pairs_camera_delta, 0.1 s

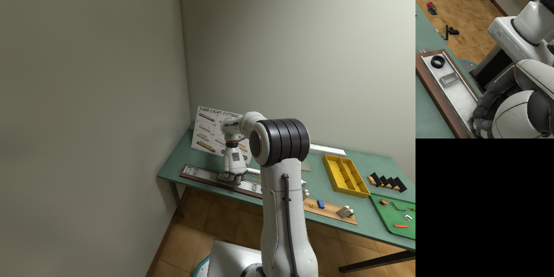R 157 219 801, 0 75 67, 15 66 -74, 0, tips 22 59 174, 33 75 176, 9 77 176, -14 57 92, -30 56 83. Base. Camera 752, 0 -75 -67

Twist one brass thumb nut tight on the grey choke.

position x=+4 y=+4 z=+5 rotation rx=-0.1 ry=+19.1 rz=+17.6 thumb thumb_x=+2 thumb_y=+16 thumb_z=-6 index index_x=-1 index_y=-8 index_z=-2 middle middle_x=-1 middle_y=-8 middle_z=-4 ring ring_x=+0 ring_y=+0 ring_z=-4 little little_x=+1 little_y=+1 little_z=-4 | base forward=+0 left=+0 turn_left=+0.0
